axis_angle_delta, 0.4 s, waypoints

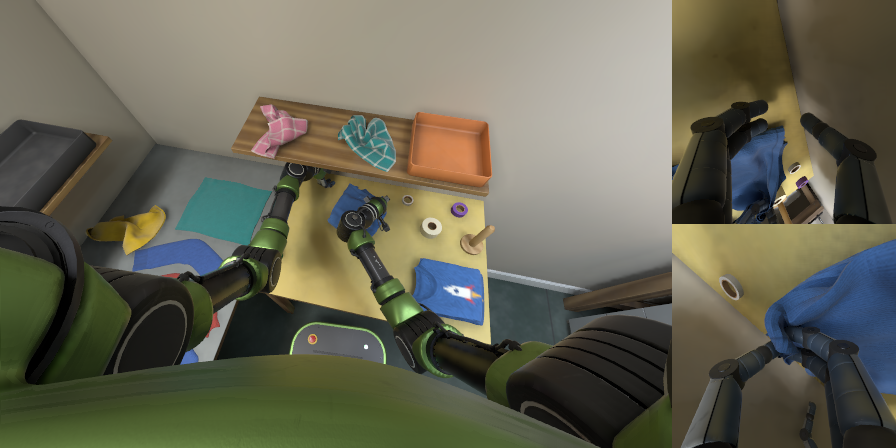R 602 -80 73, 60 -18 -78, -48 70 -53, 0, tips 0 -6 141, 12 9 145, -12 7 144. L 724 101 64, 37 -37 -85, 77 -40 51, 36, tips 0 27 146, 12 -26 147, -12 -25 147. Base. Camera 97 9 876, 45 6 -89, 13 -99 0

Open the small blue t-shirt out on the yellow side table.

right position: 1.3 -1.1 -3.0; rotation: 0.41 0.91 -0.04 3.1; thumb: 0.0 1.4 -0.7; index: 0.0 -1.4 -0.6; middle: 0.0 -1.0 -0.4
left position: -0.7 1.3 0.0; gripper: 3.6; thumb: 0.0 0.0 0.0; index: 0.0 0.0 0.0; middle: 0.0 0.0 0.0
base: 0.0 0.0 0.0
